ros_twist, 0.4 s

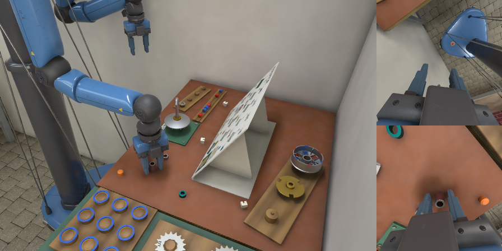R 378 -331 21, 0 0 -100, -87 -49 0, 36. L 251 180 175, 1 0 -100, -86 -50 -1, 49. Base. Camera 524 -982 704, -4 78 -62, 100 6 1

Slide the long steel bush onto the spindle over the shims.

right_twist: {linear: {x: 0.000, y: 0.000, z: 0.000}, angular: {x: 0.00, y: 0.00, z: 0.00}}
right_gripper: {position: 0.003}
left_twist: {linear: {x: 0.000, y: 0.000, z: 0.000}, angular: {x: 0.00, y: 0.00, z: 0.00}}
left_gripper: {position: 0.049}
cmd_vel: {linear: {x: 0.000, y: 0.000}, angular: {z: 0.000}}
